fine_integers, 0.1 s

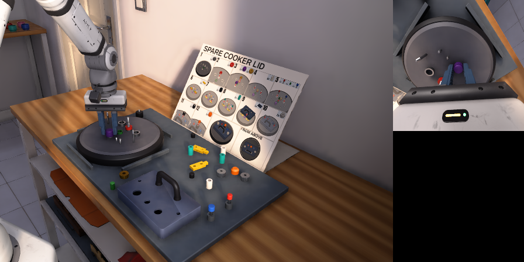R 552 95 72, 0 0 -100, -50 87 0, 24. Base. Camera -113 -517 557, 79 38 -48, 45 -89 3
55221,9497,7210,-8059,30347,19,2363,0,0,0

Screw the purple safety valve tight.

55222,9401,7386,-6560,30706,20,3863,12,0,-3
